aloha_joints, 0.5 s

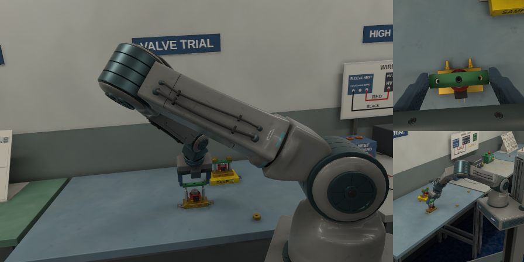R joints -19 60 -65 121 -75 -32 -57, 491 -317 93, 28 -44 -85, -84 -54 0, 83. Torso joints 567. Base. Camera 74 470 489, 44 -87 -24, -90 -44 -6
[-0.327, 1.048, -1.134, 2.106, -1.302, -0.553, -0.989, 0.75, 0.567, 0.000, 0.000, 0.000]

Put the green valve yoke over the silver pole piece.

[-0.321, 1.067, -1.121, 2.104, -1.266, -0.556, -1.009, 0.67, 0.567, 0.000, 0.000, 0.000]
